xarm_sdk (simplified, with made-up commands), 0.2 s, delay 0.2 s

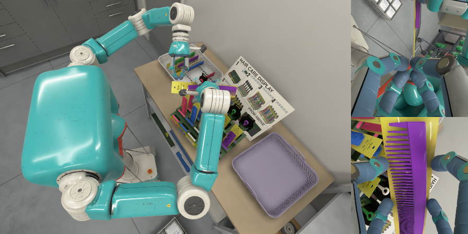R 500 13 436, 21 68 -70, 82 26 50, 63, tips 0 -38 122, 39 0 123, 0 39 123, -38 0 123. L 410 79 458, -18 -68 -71, 56 -66 50, 7, tips 0 10 122, 10 0 122, 0 -10 122, -10 0 122. Base. Camera 276 -353 981, 14 44 -89, 97 -23 4
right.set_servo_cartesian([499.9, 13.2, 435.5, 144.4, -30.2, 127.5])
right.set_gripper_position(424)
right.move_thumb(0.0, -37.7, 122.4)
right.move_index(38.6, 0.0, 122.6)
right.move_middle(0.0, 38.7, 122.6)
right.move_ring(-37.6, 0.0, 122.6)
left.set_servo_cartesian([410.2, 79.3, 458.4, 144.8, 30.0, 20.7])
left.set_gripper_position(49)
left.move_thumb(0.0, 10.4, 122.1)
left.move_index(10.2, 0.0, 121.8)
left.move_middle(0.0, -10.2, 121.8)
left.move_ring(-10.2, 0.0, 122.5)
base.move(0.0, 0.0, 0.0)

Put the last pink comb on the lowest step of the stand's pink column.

right.set_servo_cartesian([503.0, -37.3, 400.3, 146.9, -37.9, 108.0])
right.set_gripper_position(326)
right.move_thumb(0.0, -15.9, 114.9)
right.move_index(6.4, 0.0, 110.0)
right.move_middle(0.0, 5.7, 110.0)
right.move_ring(-5.6, 0.0, 110.0)
left.set_servo_cartesian([438.8, 150.0, 465.4, 150.8, 28.8, 26.6])
left.set_gripper_position(102)
left.move_thumb(0.0, 14.4, 122.8)
left.move_index(14.2, 0.0, 122.8)
left.move_middle(0.0, -14.2, 122.8)
left.move_ring(-15.3, 0.0, 123.2)
base.move(-0.1, 0.0, 0.0)
